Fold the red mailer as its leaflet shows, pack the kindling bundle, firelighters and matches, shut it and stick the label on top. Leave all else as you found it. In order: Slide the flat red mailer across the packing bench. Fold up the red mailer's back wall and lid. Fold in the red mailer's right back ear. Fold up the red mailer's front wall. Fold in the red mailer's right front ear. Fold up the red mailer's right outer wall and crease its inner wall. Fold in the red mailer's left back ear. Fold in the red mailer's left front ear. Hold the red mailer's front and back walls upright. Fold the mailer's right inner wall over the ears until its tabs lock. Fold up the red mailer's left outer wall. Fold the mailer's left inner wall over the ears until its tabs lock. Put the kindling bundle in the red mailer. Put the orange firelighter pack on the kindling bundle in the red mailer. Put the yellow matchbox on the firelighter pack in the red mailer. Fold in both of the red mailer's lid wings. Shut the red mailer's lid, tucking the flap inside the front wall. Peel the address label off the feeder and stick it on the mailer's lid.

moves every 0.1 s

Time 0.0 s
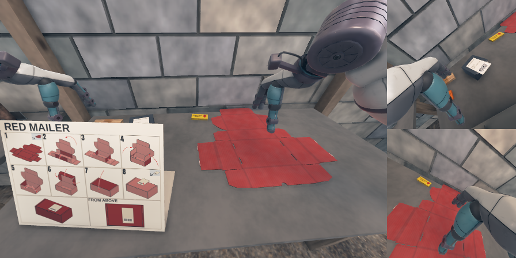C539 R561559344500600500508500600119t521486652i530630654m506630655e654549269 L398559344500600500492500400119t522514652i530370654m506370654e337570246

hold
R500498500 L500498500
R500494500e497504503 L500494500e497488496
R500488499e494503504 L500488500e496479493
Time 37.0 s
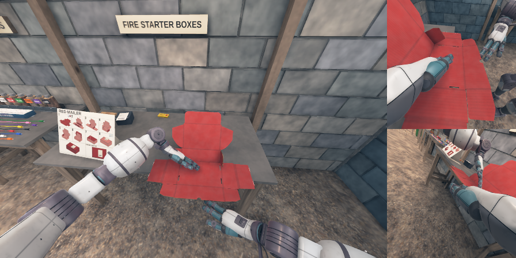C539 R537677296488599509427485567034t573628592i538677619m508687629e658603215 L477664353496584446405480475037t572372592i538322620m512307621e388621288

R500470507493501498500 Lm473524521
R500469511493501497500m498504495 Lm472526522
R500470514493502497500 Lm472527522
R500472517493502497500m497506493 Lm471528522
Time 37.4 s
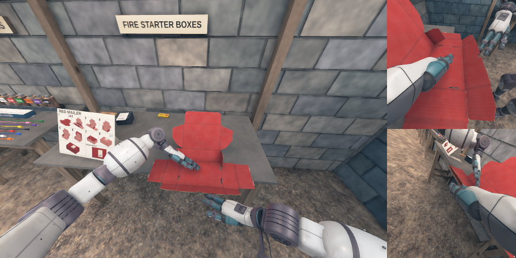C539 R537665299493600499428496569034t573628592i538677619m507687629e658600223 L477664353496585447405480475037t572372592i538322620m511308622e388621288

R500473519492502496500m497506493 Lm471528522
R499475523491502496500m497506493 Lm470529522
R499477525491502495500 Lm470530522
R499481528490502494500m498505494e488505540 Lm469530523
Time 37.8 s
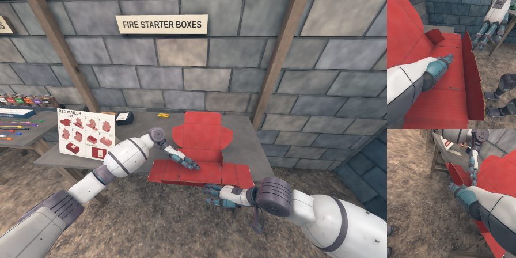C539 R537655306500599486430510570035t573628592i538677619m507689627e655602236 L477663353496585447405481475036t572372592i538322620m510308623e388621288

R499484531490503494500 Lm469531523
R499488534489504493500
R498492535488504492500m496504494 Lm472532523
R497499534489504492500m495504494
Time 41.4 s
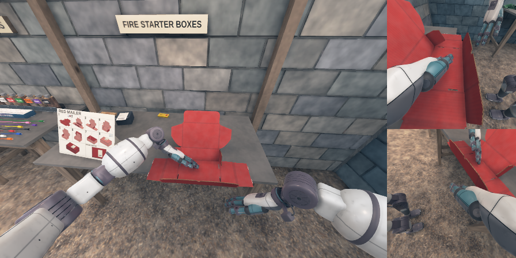C539 R562657292503589455435536567035t573628592i538677619m506690625e665584228 L477663353499586448406482472035t572372592i538322620m506310625e387620287

hold
hold
hold
hold
R501501504
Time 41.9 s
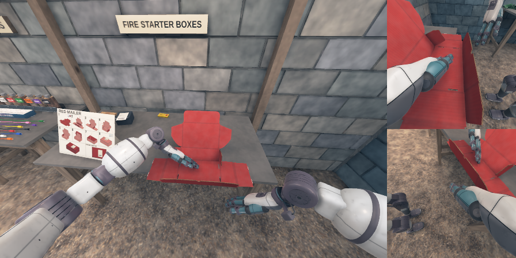C539 R562656292503589455435536567035t573628592i538677619m506690625e665584228 L477663353498585448406481472035t572372592i538322620m507310625e387620287

R507501514
R514501525
R518501530
R519502529
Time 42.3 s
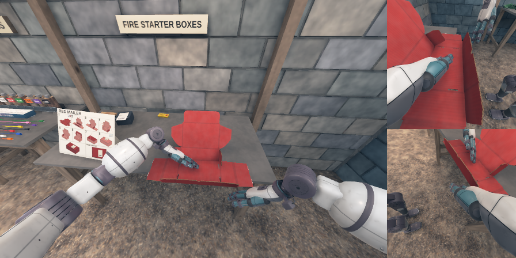C539 R566656299503589455435536567035t573628592i538677619m507690625e665585230 L477663353498585448406481472035t572372592i538322620m507310625e387620287

R518501529500498499500 Lm485533525
R515500531500496499500
R509499533500494500500
R503497534500492500500
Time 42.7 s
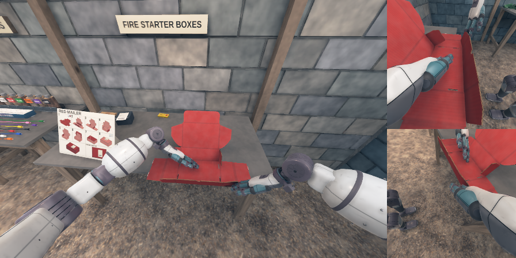C539 R573656312505589455432536563035t573628592i538677619m507690626e662588236 L477663354498585448406481472035t572372592i538322620m506310625e387620287

R497495534500491499500e486512531
R491494533500490499500m499500499e484512535
R486494533500488500500m499501499 Lm485533525
R483496531500486500500m499502498
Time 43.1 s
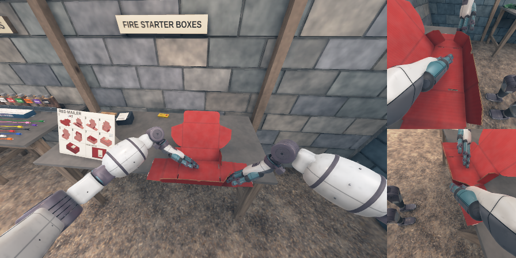C539 R571653326512589456423536552034t573628592i538677619m506688627e655594250 L477663354498585448406481472035t572372592i538322620m507310625e387620287

R479497529500483500500
R475500525500480500500i500502498
R471504518501477500500m501500500
R471507510501478500500i501502498
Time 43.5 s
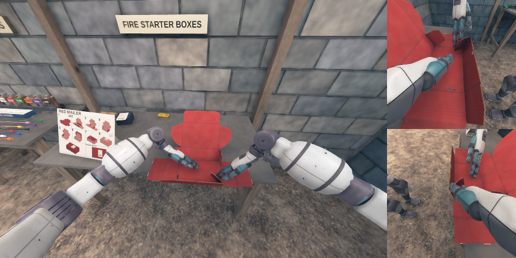C539 R563652335522589460413536532035t573628592i537676621m506690625e644599266 L477663353498585448406481472035t572372592i538322620m507310626e387620287

R481506504500486500500i501502498
R493503502
Ri501501498
Ri502501499
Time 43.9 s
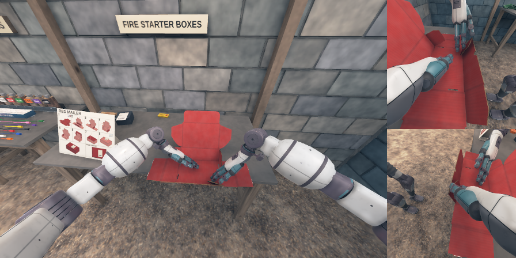C539 R557654337529589465408536517036t573628592i537678619m507690625e639601271 L477663353499585448406481472035t572372592i538322620m506310626e387620287

hold
Ri502500500
Ri501500500
R503500500500502500500
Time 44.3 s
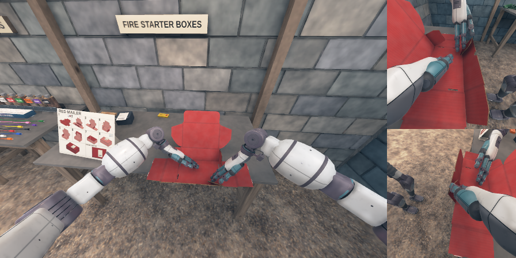C539 R557654337529589465408536518036t573628592i538678618m507690625e639601271 L477663353499585448406481472035t572372592i538322620m507310625e387620287

R517497497500512500500i500499501
R530496492500522500500
R533498482500525500500 Lm484534526
R531502472503521502500
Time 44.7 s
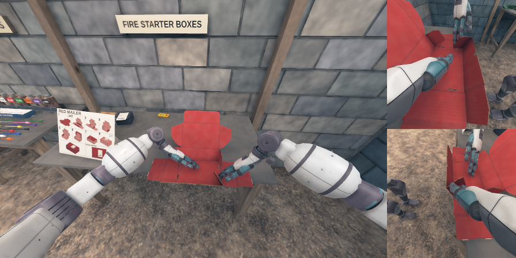C539 R566652332519589459416536541036t573628592i538677619m507690625e649597259 L477663353499585448406482472035t572372592i538322620m507310626e387620287

R529507465510512506500e539472434
R528512462516504509500e540462425 Lm484533525
R518521461518500513500e532461428
R506531461518500515500
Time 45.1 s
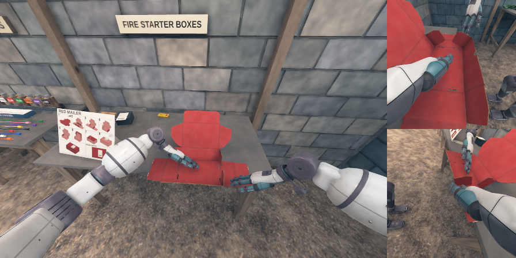C539 R576657317503597476418516555036t573628592i538677619m507690625e665583230 L477663354499585448406482472035t572372592i538322620m506310626e387621287

R499534466516501515500
R498532471513501513500
R499521482508501508500
R500510494
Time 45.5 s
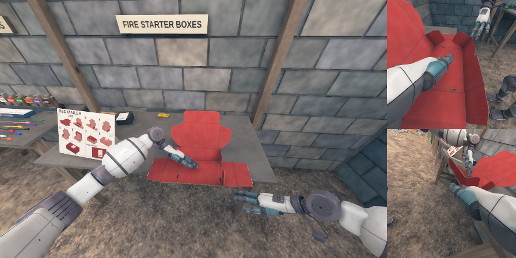C539 R576669305485599495418491557036t573628592i538677619m507690625e670573214 L477663354499585448406481472035t572372592i538322620m506310626e387621287

hold
R499502502
hold
hold
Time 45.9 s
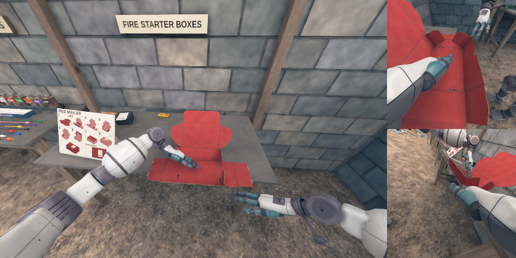C539 R576669305485599495418490557036t573628592i538677619m507690625e670573214 L477663353499585448406482472035t572372592i538322620m506310626e387620287

R501517504503500504500
R502533507505500507500
R503542510506501508500
R503538514506501507500
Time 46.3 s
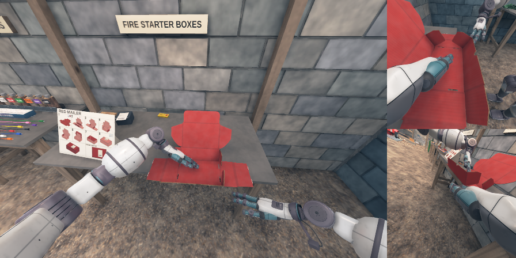C539 R576682308475597502420478556036t573628592i538677619m507690625e667581213 L477663353499586448406482472035t572372592i538322620m506310626e387620287

R502527520505501506500
R501515526504500504500
R501508530503500502500e490521511
R501504530502500501500
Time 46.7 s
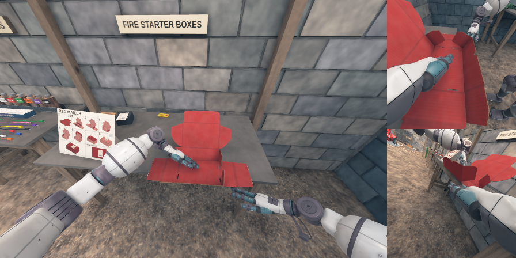C539 R576688319469595507422470554036t573628592i538677619m507690626e662594214 L477663354498585448406481472035t572372592i538322620m506310626e387621287

R501496524
R501489516501500500500m499500500
R502481510
R501478507 Lm484533525
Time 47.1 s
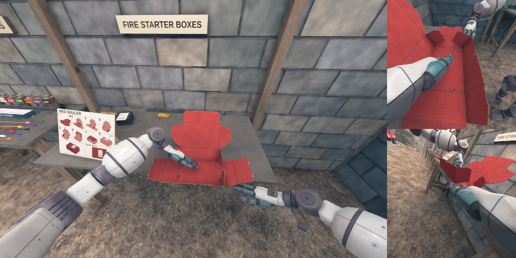C539 R577683325469595509422469554035t573628592i538677619m506689626e662595217 L477663354499585448406481472035t572372592i538322620m506310626e387621287

R499475510501499500500
R495474515501498500500i499500500
R488474519500498500500
R482478519500497499500i498503496
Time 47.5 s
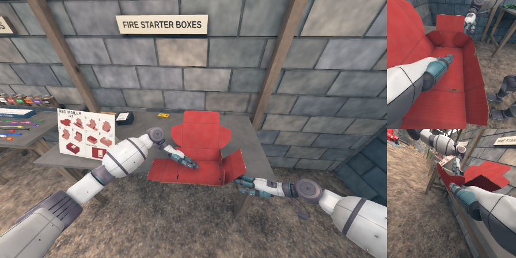C539 R574672330470595509420470551034t573628592i537675622m506690626e663592221 L477663354498585448406481472035t572372592i538322620m506310626e387621287

R477483519500495499500i500504496
R475487519499495499500e493510525
R475491518498494499500i501504496e491512527
R477492518499493499500i500503496e489513526
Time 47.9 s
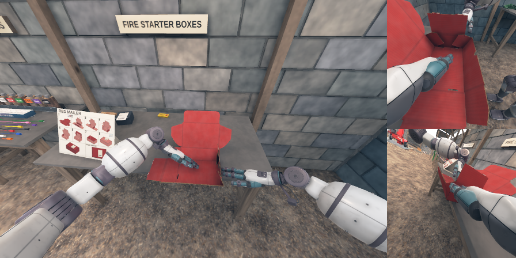C539 R564666337471596505415472545035t573628592i537679618m506688628e660596231 L477663353499586448406482472035t572372592i538322620m506310626e387620287

R482486516500493499500i500500499
R485477514499493499500i500498501m501502497
R487472513499494500500i500498502m502503496 Lm483533524
R485471512500494500500m503504496
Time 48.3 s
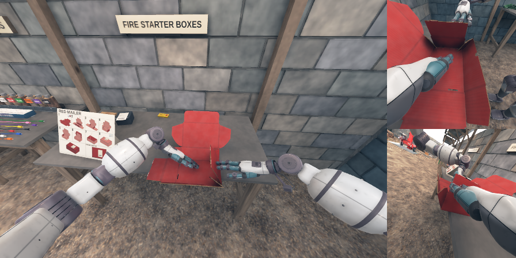C539 R558655342470595503412472537035t573628592i537677619m505689626e656598239 L477663353499585448406482472035t572372592i538322620m506310626e387620287

R479477512500494499500m502503497
R471484513499495499500m502501498
R465493512499497499500m501501499e485508528
R463500511499497498500m501502498
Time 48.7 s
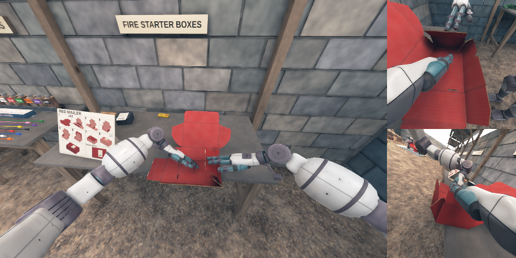C539 R545649346471596501409473532035t573628592i537677619m507689627e652600249 L477663354499586448406482472035t572372592i538322620m506311626e387621287

R475507508499498496500m501503495
R491515505498499495500m500502497
R506519502498499494500m499502496
R512522501498500493500m499498501
